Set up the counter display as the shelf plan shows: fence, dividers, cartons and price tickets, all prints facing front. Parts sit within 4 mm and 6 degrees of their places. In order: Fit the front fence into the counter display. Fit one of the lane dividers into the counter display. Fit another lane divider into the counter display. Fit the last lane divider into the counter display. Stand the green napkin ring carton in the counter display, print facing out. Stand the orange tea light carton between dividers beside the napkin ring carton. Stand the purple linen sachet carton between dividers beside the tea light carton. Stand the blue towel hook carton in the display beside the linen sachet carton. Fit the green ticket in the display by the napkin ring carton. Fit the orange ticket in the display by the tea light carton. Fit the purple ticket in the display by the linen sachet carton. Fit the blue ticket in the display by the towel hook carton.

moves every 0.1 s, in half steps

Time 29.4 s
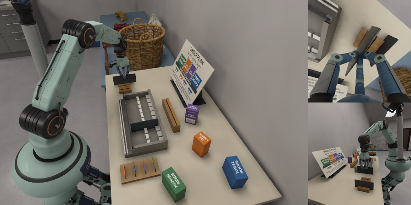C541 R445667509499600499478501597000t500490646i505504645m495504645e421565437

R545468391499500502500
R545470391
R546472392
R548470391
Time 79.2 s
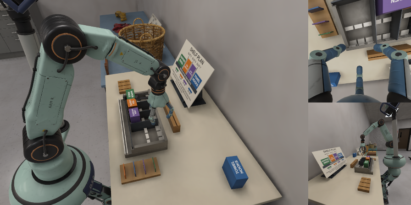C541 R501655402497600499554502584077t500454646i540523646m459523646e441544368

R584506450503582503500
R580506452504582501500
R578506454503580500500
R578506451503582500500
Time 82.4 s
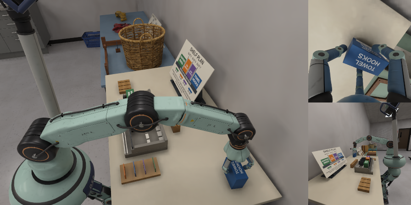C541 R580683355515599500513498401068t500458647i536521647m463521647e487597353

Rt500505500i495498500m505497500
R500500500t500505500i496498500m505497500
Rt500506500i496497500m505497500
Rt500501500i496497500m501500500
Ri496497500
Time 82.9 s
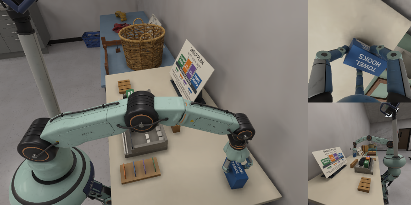C541 R580683355515599500513498401059t500462647i531517647m467519647e487597354

Rt500506498i494497498m507496498
Rt500512497i489494496m514492495
R500498500t500516495i483491494m520489493
R500486500
R497470500t500513496i483491494m518491494
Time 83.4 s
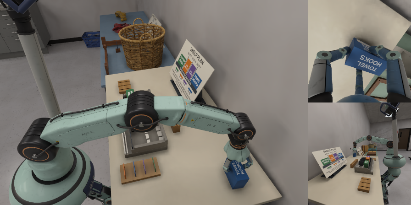C541 R580681355515599500513498401052t500467645i530517646m469516646e487596353

R485448506500496500500t500511497
R470432511500488500500
R441438521500468500500
R416456528499446502500
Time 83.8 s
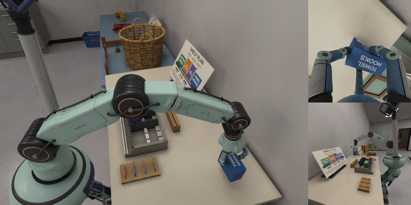C541 R570669359515599503530498405052t500467646i530517646m469516646e481582354

R405468532499430502500
R403472534499422502500i482492493m518493494
R410474532500418503500
R417478530500416503500
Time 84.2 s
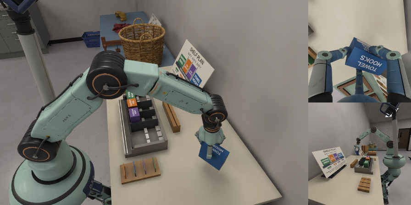C541 R550663366511599510578498438052t500467646i530517646m469516646e468563355

R421480528500416503500
R424478528500416503500
R428480526502418501500t500510497m519494494
R428480526502416501500
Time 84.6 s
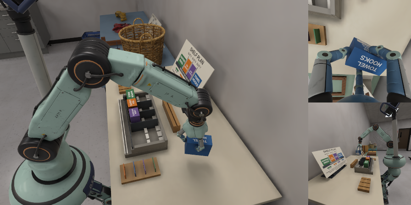C541 R533659372502599515600499496052t500468646i530517646m469517646e459554356

R427480527500414503500
R427480527500416503500
R429480529500416500500
R427480527500416500500
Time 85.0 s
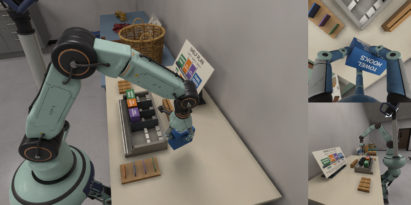C541 R519656377493599514587499549052t500468646i530517646m470517646e450548357

R424480528500416503500i481492493m519495494
R423478529500416503500
R420476532500418500500
R413476534502416501500t500509498i482493494
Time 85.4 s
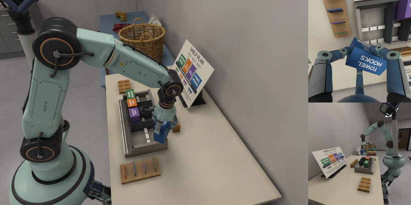C541 R499651384486599506534499594052t500468646i530517646m470517646e440542359

R406474533500420503500
R405476535500426503500
R412484533502440501500
R427500527502458501500
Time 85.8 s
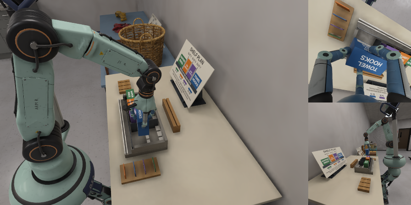C541 R482647390484599499487499599052t500468646i530517646m470518646e427537359

R453524518499478502500i480493493m519494494
R475542511
R490538505502500501500
R499524502
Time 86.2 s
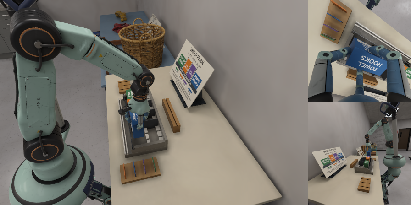C541 R475655393483599497477499597052t500468646i530518646m470518646e427537360

R500510500
R500504500
hold
hold
hold
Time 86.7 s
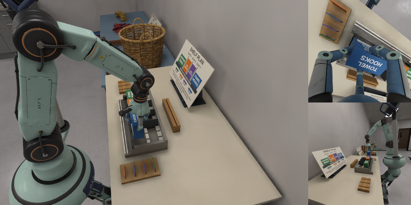C541 R475656393483599497477499597052t500468646i530518646m470518646e429538361

R497506497507504495500t500507498i481493494m520495494
R495516496512506492500
R495534496511504493500
R498550499i480493493
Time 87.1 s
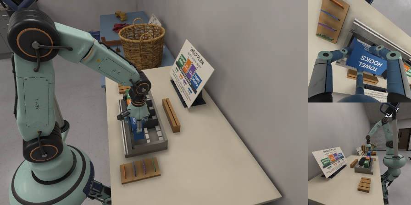C541 R474660393487599504480494598052t500468646i530518646m470518646e428537360

R500558500
R502556501
R500544500
R498532499
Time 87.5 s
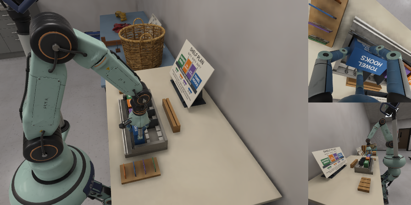C541 R474671393487599504480494598052t500468646i530518646m470518646e436541364

R498522499
R500514500
R500506500
hold
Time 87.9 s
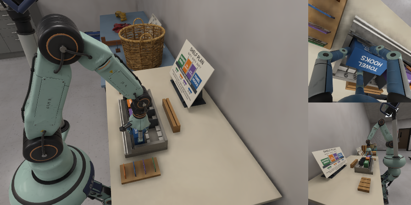C541 R474675393487599504480494598052t500469646i530518646m470518646e438542365

Rt500506498i480494493
hold
R500502500t500504499i485495496m515495496
Rt500501500i495498499m505499499
R500504500t500499500i501500500m499501500
Rt500497500i503501500m497502500
Rt500495500i503502500m496502500
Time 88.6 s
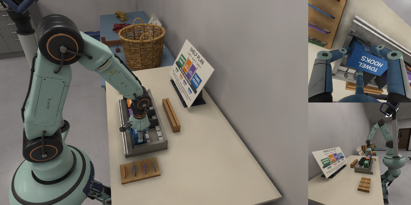C541 R474676393487599504480493598057t500466646i533519646m467520647e439543365

Rt500496500
Rt500497500m499501500
R500498500t500498500
R500488500t500498500m500499500
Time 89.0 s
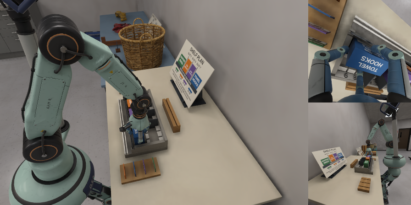C541 R474676393487599504480493598062t500462646i534520646m466521647e439543365

R500472500
R500450500
R499436502t500499501
R499444502
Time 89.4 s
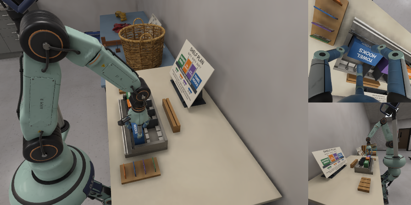C541 R474664393488599504480493598063t500461646i534520646m465520647e432539362

R500462500
R501482498
hold
hold
hold
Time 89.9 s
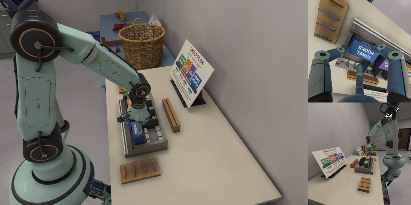C541 R474661393487599504480493598064t500460647i534520646m465520647e428538360

B496502500
B484506500
B470511500
B461514500
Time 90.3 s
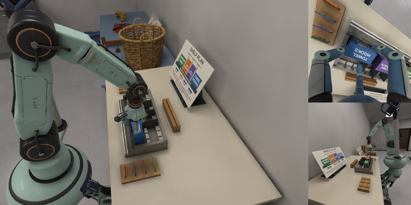C541 R468661394487599504480493598064t500460647i534520646m465520647e422538362

B459514500
B468511500
B485506500
hold
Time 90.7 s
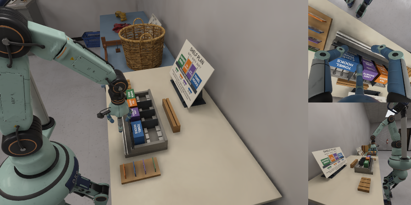C541 R452661399488599504480494598064t500460647i534520646m465520647e408538366

hold
R503502500
hold
hold
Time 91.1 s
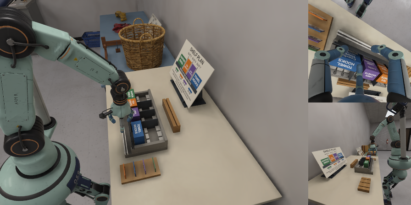C541 R454661399487599504480493598064t500460647i534520646m465520647e409538366

hold
hold
hold
hold
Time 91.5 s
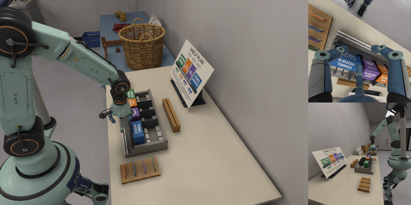C541 R454661399487599504480493598064t500460647i534520646m465520647e409538366

R511502491500508500500t500510500i492495500m508495500
R522506480498518499500t500513500i490494500m510494500
R539510463497536497500t500513500i490494500m511494500
R554514449497556495500t500513500i490494500m511494500
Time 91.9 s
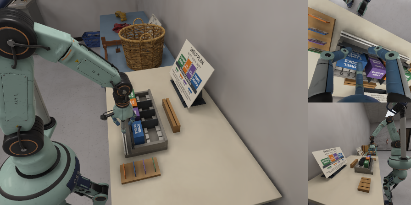C541 R459662394489599505494495600043t500472647i526515647m474515647e411538366

R560518441497574495500t500506500i490494500m510495500
R562518442494584495500t500506500i496497500m505497500
R561516444493586496500i496497500m504498500
R558516447493584496500t500505498i496498498m504497498
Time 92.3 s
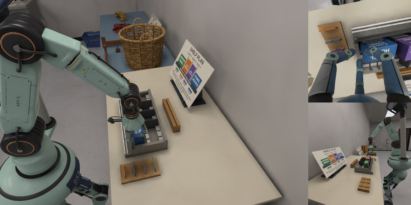C541 R472666382495600506551498586025t500481647i519511647m482510647e417541363

R561516444491586498500t500500499i498499500m501499500
R562518442491584498500t500499500
R563526441491576498500
R561536447493564499500
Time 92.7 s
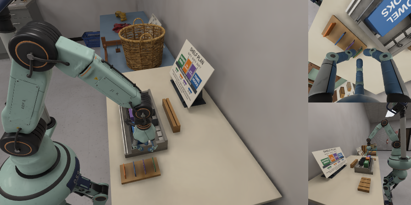C541 R486670369498600501592501540022t500481646i517510647m483509647e427546361

R545554459496538499500
R525564477498514499500
R511550491
R503530497
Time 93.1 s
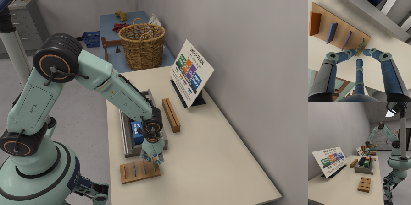C541 R493682363498600500597502523022t500481647i517510647m483509647e438553360

R500514500
R499506502
hold
hold
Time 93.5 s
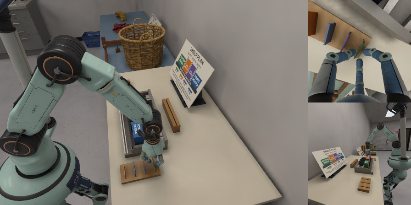C541 R493684363499600500597501523022t500481647i517510647m483509647e439554360

hold
R500508500
R500516500500498500500
R500526500
R500532500t500505500i496497500m505498500
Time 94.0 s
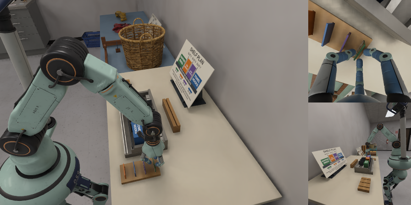C541 R493686363499600500597501524022t500481647i517510647m483509647e441556360

R499530502
R502520501t500505500i495497500m505497500
R500510500t500505500i495498500m505497500
Rt500505500i495498500m505497500
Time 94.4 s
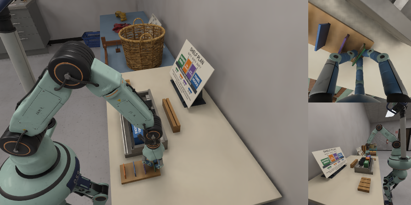C541 R493692363499600500597501524011t500487647i512507647m489507647e443558361

Rt500505500i495497500m505497500
Rt500500499i495497499m501499499
Ri494496499
Rt500507497i494496496m507495496
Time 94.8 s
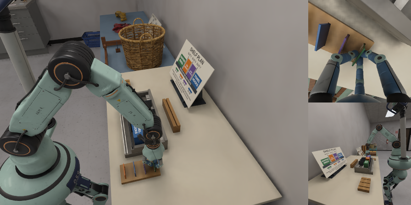C541 R493692363499600500597501524005t500487647i507505647m491506647e443558361

Rt500517492i484490488m518489488
Rt500524486i475485478m527484479
R500498500t500525484i473483475m528483476
R500484500i474483476
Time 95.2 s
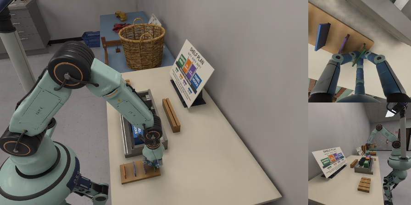C541 R493691363499600500597501524000t500490646i505505646m495505645e443558361

R497468500i474483477
R482448503
R464436506
R427446512
